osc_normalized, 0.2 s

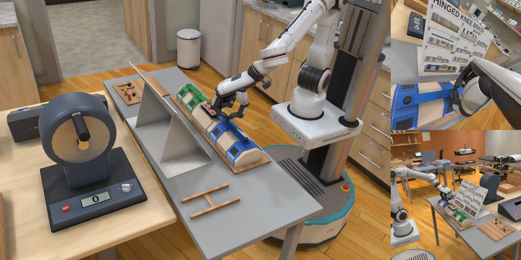R 546 94 110, 3 1 -100, 82 -57 2, 0, tips 24 51 155, 26 80 157, 10 64 90, -14 61 80, -31 59 73. Base. Camera 1108 1013 825, -34 -73 -59, -91 41 2

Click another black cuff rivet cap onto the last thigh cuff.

[0.000, 0.000, 0.000, 0.000, 0.000, 0.000, 1.00, 0.000, 0.000, 0.000, 0.000, 0.000, 0.000, 0.000, 0.000, 0.006, 0.004, -0.002, 0.009, 0.001, -0.002, 0.007, 0.000, 0.000, 0.000]
